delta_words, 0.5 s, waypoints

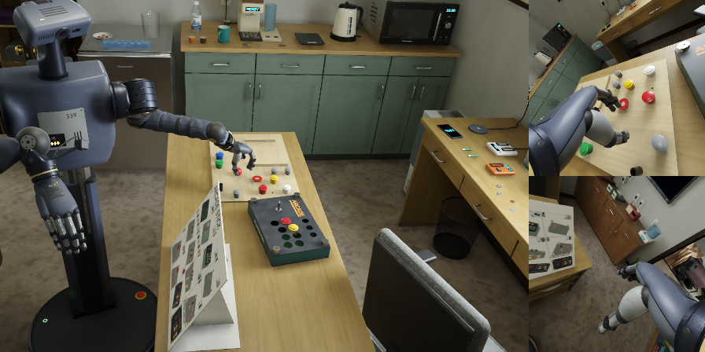R -400 778 884, 0 100 0, 63 0 -77, 96, tips 15 -12 123, 21 106 124, 4 106 125, -13 107 122, -28 104 102. L -12 1037 1596, 6 100 2, -77 6 -63, 47, tips 15 -15 125, 24 -78 125, 7 -78 125, -10 -40 66, -21 -39 59. Base. Camera 1130, 4 55 83, 100 -7 0

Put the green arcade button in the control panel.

R right 0t500500500 L left 95 down 18 away 128 tipnear 2 ccw 17 tipleft 4 close 1t500500500i500500500m500500500r500500500l501500500 B500500500
